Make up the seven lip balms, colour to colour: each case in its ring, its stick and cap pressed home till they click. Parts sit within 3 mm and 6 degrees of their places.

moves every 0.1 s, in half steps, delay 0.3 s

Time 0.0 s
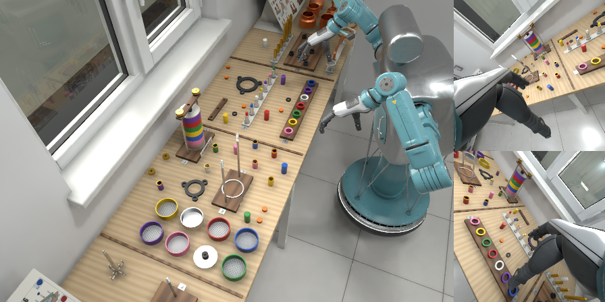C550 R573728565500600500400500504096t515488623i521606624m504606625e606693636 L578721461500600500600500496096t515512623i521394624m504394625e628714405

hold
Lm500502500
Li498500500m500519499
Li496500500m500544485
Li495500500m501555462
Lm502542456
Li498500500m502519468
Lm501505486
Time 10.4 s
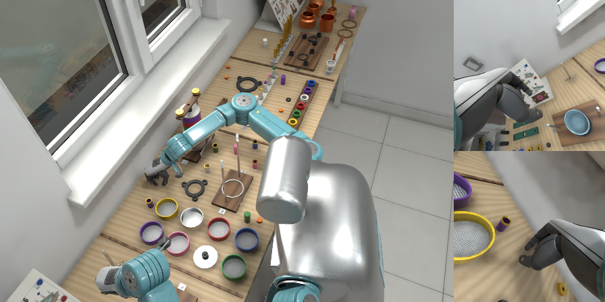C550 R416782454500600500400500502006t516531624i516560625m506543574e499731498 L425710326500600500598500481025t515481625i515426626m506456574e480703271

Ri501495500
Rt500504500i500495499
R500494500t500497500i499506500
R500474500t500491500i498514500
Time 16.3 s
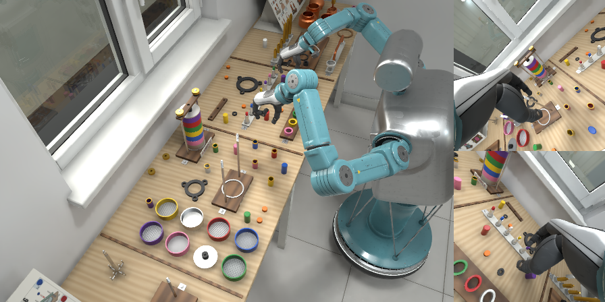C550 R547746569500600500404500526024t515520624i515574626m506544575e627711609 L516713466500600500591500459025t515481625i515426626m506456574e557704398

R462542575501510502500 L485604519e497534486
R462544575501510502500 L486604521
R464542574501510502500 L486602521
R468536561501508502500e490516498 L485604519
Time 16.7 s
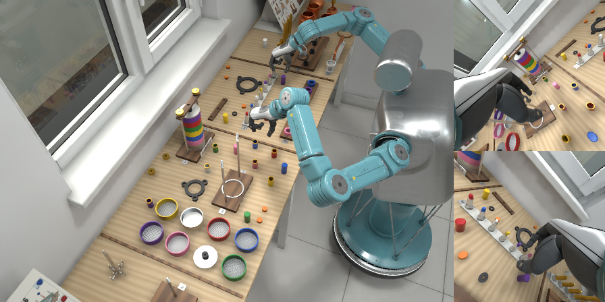C550 R540754584501600499406501533024t515520624i515574626m506544575e627717611 L513734470500600500591500459025t515481625i515426626m506456574e555713395

R476526546501508502500e491504496 L485602519
R488512524e494500496 L488586515
R496504509e497502499 L490564512
Re498504501 L495536507
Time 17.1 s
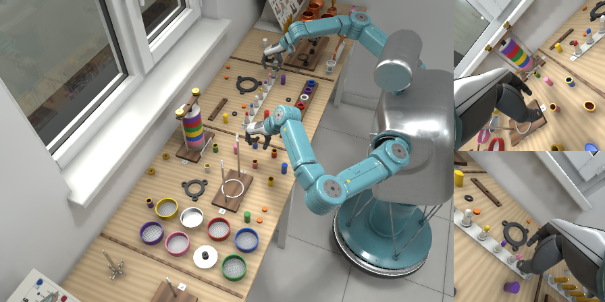C550 R533763599500600500408500540024t515520624i515574626m506544575e625722611 L510756474500600500591500459025t515481625i515426626m506456574e553720394

hold
hold
hold
hold
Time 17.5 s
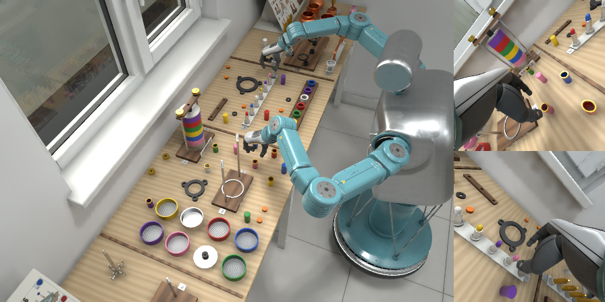C550 R531764601500600500409500541024t515520624i515574626m506544575e624722610 L508767476500600500591500459025t515481625i515426626m506456574e552724396

hold
L499528498t500497499i500503499
L501556497t501492499i501508499m500500499
R500500500 L501566497t500498500i500502500m500501500
L500558500t500494499i500505499m500500499e499516498
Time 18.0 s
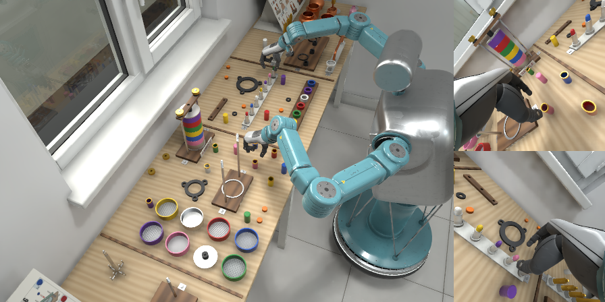C550 R531763601500600500409500541024t515520624i515574626m506544575e624722611 L508767476500600500591500459025t515481625i515426626m506456574e552724396

L500538500t499500500i499500500m500500501e500504500
L500520500t500497500i500503500e500504500
L500508500t500498501
Lt500497500i500503500
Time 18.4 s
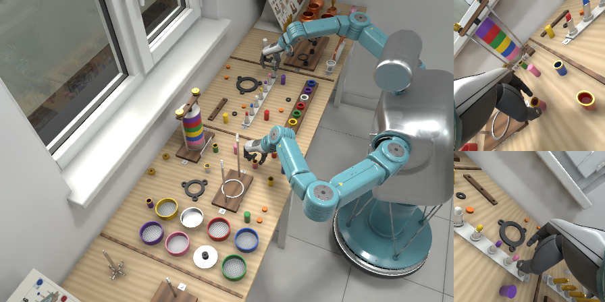C550 R531763601500600500409500541024t515520624i515574626m506544575e625722611 L508780476500600500591500459016t515475624i516431625m506457574e551728395

Lt500496500i500504500
Lt500495500
Li500504500
Lt500499500i500504500
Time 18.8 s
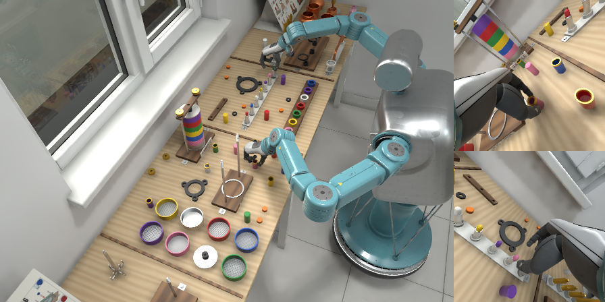C550 R531763601500600500409500541024t515520624i515574626m506544575e625722611 L508782476500600500591500459013t515473624i516433625m506457574e551729395

L500496500t500496499i500504499m500500499
L501480502502506499500t500490497i501510497m500500497
L505460504502512499500t501484495i502514495
L516444519500512500500m500500497
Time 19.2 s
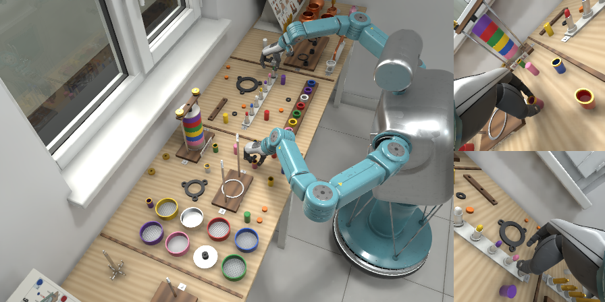C550 R531763601500600500409500541024t515520624i515574626m506544575e625722611 L508782476500600500591500459009t515471625i515436626m506457574e551729395

L532438536500512500500t502485495i503514495m500500497
L549448556500514500500i502514496m500500497
L562464569500514500500m500500497e478470545
L569478577500514500500m500500497e474470556
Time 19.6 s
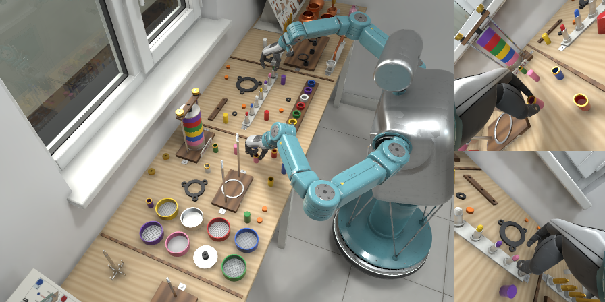C550 R531763601500600500409500541024t515520624i515574626m506544575e625722611 L511773479500600501588500452007t515469624i515437625m506457571e552727395

L571488578499514498500e474474563
L572494580499514498500t501486496m500500497e474478572
L572496580500514500500e476480573
L571500578502514499500m500500497e481482577
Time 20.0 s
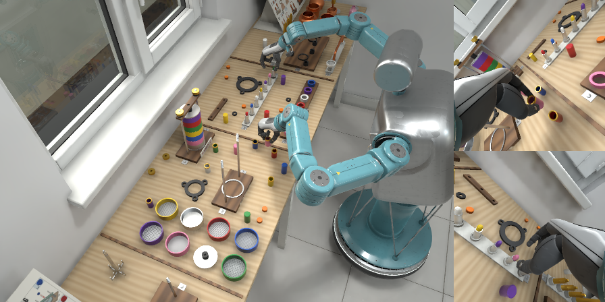C550 R532763601500600500409500541024t515520624i515574626m506544575e625722611 L524766493500600500582500443007t515468624i515436625m506456567e547721404

L568508576502514499500
L553518560500514500500
L536526540500512500500m500499499
L519520520
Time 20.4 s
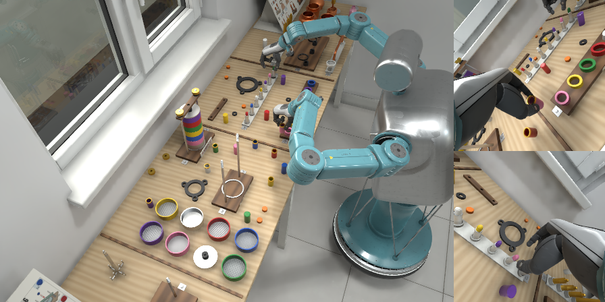C550 R532763601500600500409500541024t515520624i515574626m506544575e625722611 L539765510500600500576500435007t515468624i515437625m507456564e543717419

L505508506502504499500
hold
hold
hold
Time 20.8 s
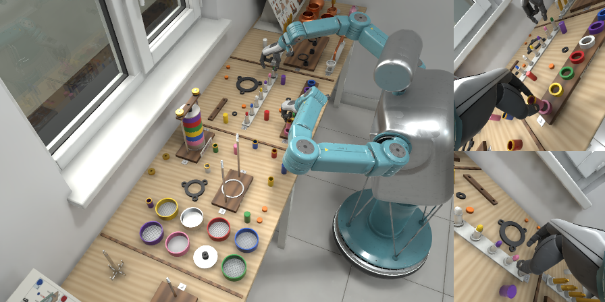C550 R531763601500600500409500541024t515520624i515574626m506544575e625722611 L546769517500600500572500430007t515468624i515437625m507456563e541717430

hold
L500512500501500502500
L501524497502500504500
L501528497
L500524500
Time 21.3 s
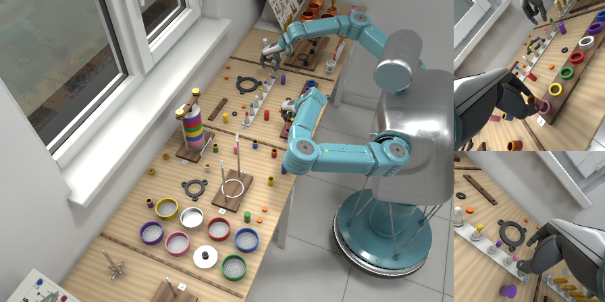C550 R531763601500600500409500541024t515520624i515574626m506544575e625722611 L546769517500600501571500430007t515468624i515437625m507455563e540718429

L500522500
L500520500
L500516500
L500510500
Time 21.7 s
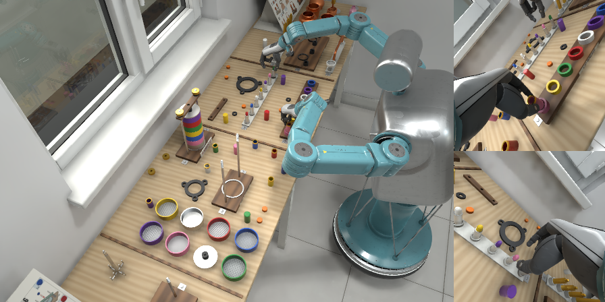C550 R531763601500600500409500541024t515520624i515574626m506544575e625722611 L546774517499600501571502430007t515468624i515437625m507455563e540721429

L500506500
hold
hold
R500530500502502499500t500505500i500495500 Lt500493498i501508498
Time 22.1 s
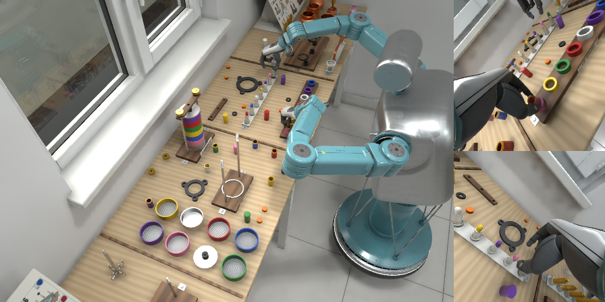C550 R531763601500600500409500541024t515520624i515574626m506544575e625722611 L546778517499600501571502430007t515468624i515437625m507455563e539723430

R500558500 L500500500t500499500i500501500
R500568500499500498500i500495500 Lt500501500i500499500
R501556502t500504500i500494500 Lt500501500i500498500
R502538499500500500500i500495500 Lt500502500i500498500
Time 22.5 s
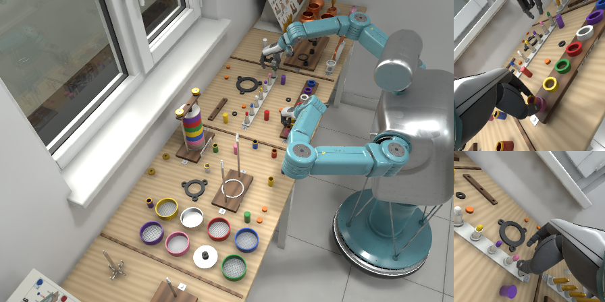C550 R532765601500600500409500541023t515520624i515573626m506544575e624723611 L546778517499600501571502430008t515469624i515437625m507455563e539723429

R500520500t500503500i500494500 Lt500502500i500497500
Rt500503500i500494500 Lt500509500i500492500m500500503
R500502500t500504500i500494500 Lt500509500i500492500m500501507
Rt500504500i500494500 Lm500502508
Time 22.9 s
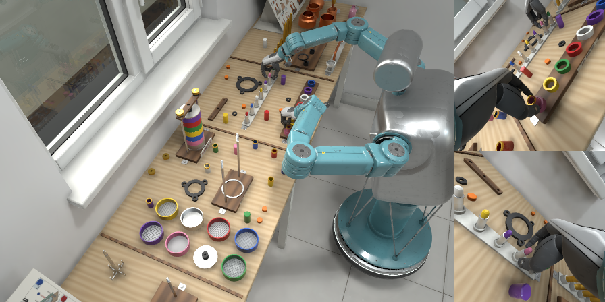C550 R532777601501600500409500542014t515526624i516566626m506544575e624728611 L546778517499600501571502430011t515471624i515434626m507455563e539723430

Rt500504500i501494500 Lm500501507
Rt500504500 Lm500500505
Rt500503499i501495498
R500498500t501508498i502490496m500500497 L500496500
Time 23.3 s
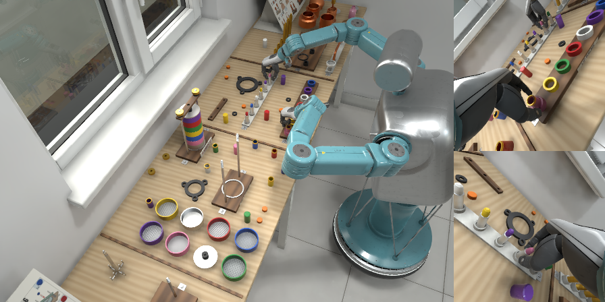C550 R532778601500600500409500542007t515530624i516560626m506544575e624729611 L546778517499600501571502430023t515479624i515426626m507457569e539723430

R500480500500494500500t501514495i502484493 L500480500500504500500
R502460495500486500500t501516495i502485494m500500497 L498464496500508500500e506476486
R515448472498484501500i502485494m500500497 L490456476500510500500e510474459
R527448443498484501500t501513496i502487496m500500497e516470505 L482458451500512500500e517484431
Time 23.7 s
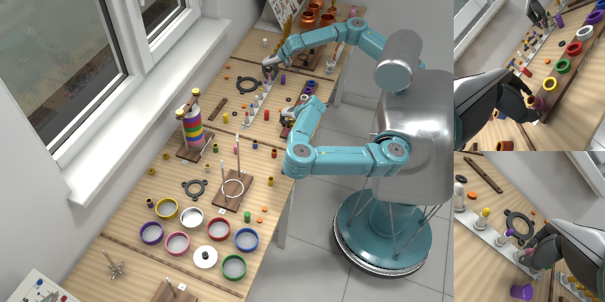C550 R532778601500600500409500542005t515530624i516557626m506544574e624729611 L546778517499600501571502430024t515480624i515426626m507457574e539723430

R538462420500484500500t501509498i501492498m500500497 L474472426500512500500e524502409
R544474406500484500500t501508498i501493498m500500497 L469486413500512500500e532512396
R548488399500484500500i501492497m500500497 L465498405499512498500
R544494397499486498500t502509498i502490497m500500497 L465500405499512498500
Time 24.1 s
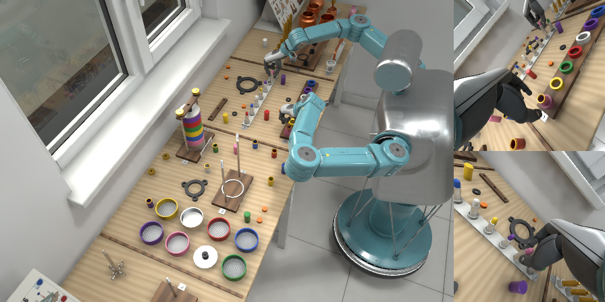C550 R534769595500600500405500532004t515531624i516556625m506544570e627725612 L544770512499600501566502425024t515480624i515426626m507457574e542719421

R535496392499486498500t502511497i502489496m500500497 L467500405499512498500
R527496390499484498500t501513496i502487495m500500497 L464498404498512501500
R518496390500484500500t501514496i502486495e456482466 L463498405498512501500
R511494389500484500500t501513496i502488495m500501498e450480458 L465500405497512499500
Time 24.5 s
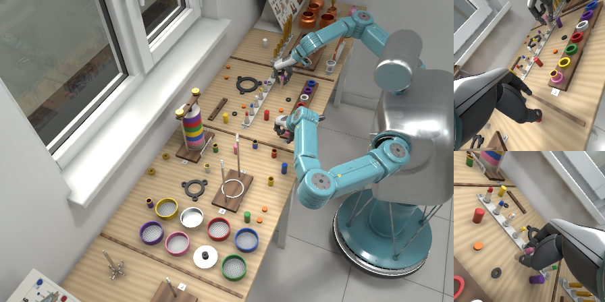C550 R544765574500600500402500521005t515531624i516557626m506544566e628721612 L537768493500600502559501419024t515480624i515426626m507457574e550723399

R503494386499484498500t502511497i502490496e443482450 L465500405497512499500
R498496386499484498500t501509498i501491497e442484444 L466500407498512501500
R492496387500484500500t502511497i502489496 L471500421500512500500
R489494391498484501500t501507498i501493498 L479498441500510500500
